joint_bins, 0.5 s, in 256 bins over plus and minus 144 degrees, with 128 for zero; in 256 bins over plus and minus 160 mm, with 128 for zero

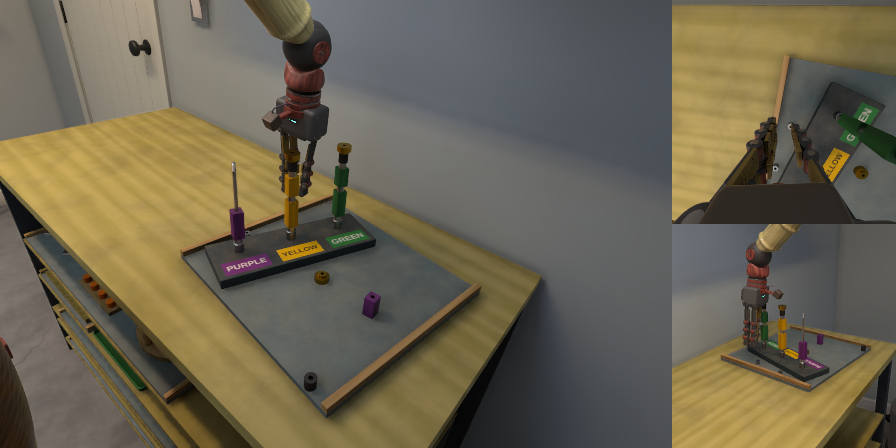R joints 12 36 33 64 8 44 -14, 727 -114 100, 6 9 -99, -6 -99 -9, 23. Torso joints 322. Base. Camera 107 -547 496, 74 40 -54, 51 -85 8

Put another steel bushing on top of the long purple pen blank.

127 130 127 126 124 131 97 45 128 128 128 128
